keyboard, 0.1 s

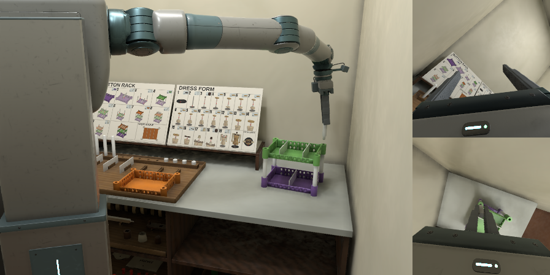R 473 366 1459, 14 99 -2, -11 0 -99, 15. L -585 277 1451, 37 -37 85, 38 -78 -50, 128. Base. Camera 624, 0 28 96, 100 0 0

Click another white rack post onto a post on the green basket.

R> f3 x15
